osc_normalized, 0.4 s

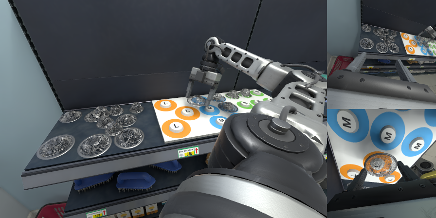R 233 -578 1095, 9 29 -95, -96 26 -1, 88. L 374 -5 1247, 38 -73 -57, -84 -53 12, 83. Base. Head -58 33. Camera 87 -76 1373, 45 -71 -54, -85 -53 0

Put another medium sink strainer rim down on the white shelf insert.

[-0.267, -0.265, -0.152, 0.023, -0.008, 0.004, -0.45, 0.000, 0.000, 0.000, 0.000, 0.000, 0.000, -0.51, 0.000, 0.000, 0.000, 0.000, 0.000]
